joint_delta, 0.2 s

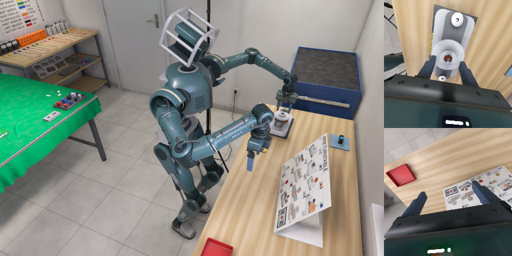R joints 88 45 -63 91 89 -115 46, 487 -252 312, 0 0 -100, 0 100 0, 110. L joints 89 71 -98 95 88 -81 -63, 444 415 130, -1 1 -100, 100 5 -1, 57. Torso joints 417. Base. Camera 669 -993 1037, -42 67 -61, 86 51 -3

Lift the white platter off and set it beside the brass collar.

L480496495494492523500500 B500500500
